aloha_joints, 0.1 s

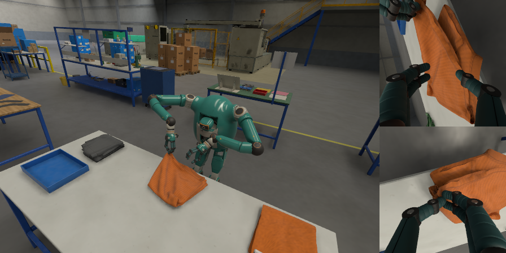R joints 93 66 -87 119 75 -63 -3, 457 -147 106, 26 13 -96, 13 98 17, 0, tips 0 -2 141, 12 6 145, -12 7 145. L joints 62 53 -71 134 16 -65 67, 437 32 101, 65 -44 -62, -49 38 -79, 49, tips 0 34 145, 12 -32 147, -12 -33 147. Torso joints 470. Base. Camera 1376 555 909, -77 -45 -45, -52 85 5
[1.088, 0.928, -1.233, 2.337, 0.276, -1.133, 1.164, 0.39, 0.000, 0.034, 0.145, 0.012, -0.032, 0.147, -0.012, -0.033, 0.147, 1.623, 1.146, -1.514, 2.085, 1.310, -1.095, -0.047, 0.00, 0.000, -0.002, 0.141, 0.012, 0.006, 0.145, -0.012, 0.007, 0.145, 0.470, 0.000, 0.000, 0.000]

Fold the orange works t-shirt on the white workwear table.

[0.982, 0.834, -1.250, 2.340, 0.006, -1.210, 1.233, 0.40, 0.000, 0.034, 0.145, 0.012, -0.032, 0.147, -0.012, -0.032, 0.147, 1.622, 1.151, -1.508, 2.080, 1.321, -1.086, -0.055, 0.00, 0.000, 0.017, 0.129, 0.012, -0.013, 0.135, -0.012, -0.013, 0.134, 0.470, 0.000, 0.000, 0.000]
